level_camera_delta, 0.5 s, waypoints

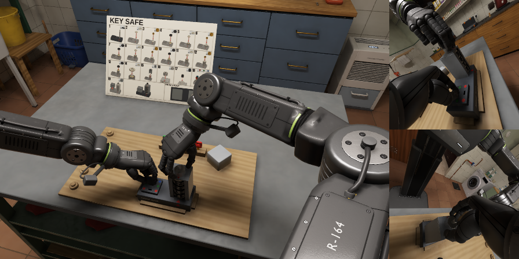R -36 496 390, -1 100 0, -85 0 -53, 31, tips 12 17 104, 20 61 105, 5 61 105, -8 34 55, -18 33 50. L -119 579 411, 30 95 -10, -93 27 -26, 0, tips 12 -40 101, 14 -47 105, 5 -37 58, -8 -34 51, -18 -34 46. Base. Camera 638, 0 69 73, 100 1 0

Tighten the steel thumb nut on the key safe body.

R500501500500514500489t500506500i499493500m500495499r500500500l500500500 L499507501499499500500t501501501i501507498m500500500r500499499l500500500 B500500500
